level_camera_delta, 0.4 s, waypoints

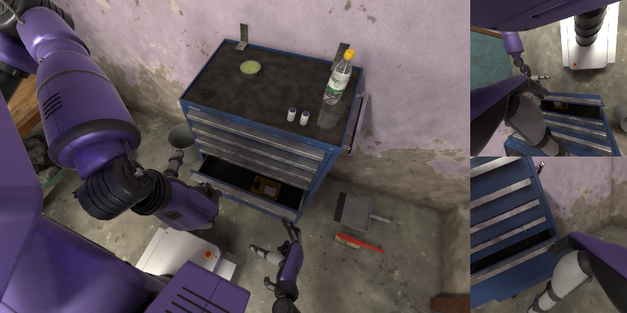R 100 1134 230, -48 57 67, 82 2 57, 168, tips 26 -19 216, 41 182 218, 11 183 219, -17 70 116, -37 68 104. L -165 646 291, 8 61 79, -36 -71 60, 168, tips 27 18 216, 41 -183 218, 11 -183 220, -17 -70 116, -37 -68 104. Camera 1667, -5 86 51, 100 6 0

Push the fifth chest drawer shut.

R536499576500501498500t500501500i502505498m500500500r500501499l500500500 L500500500500500500500t500500501i500500500m500500500r500500500l500499500
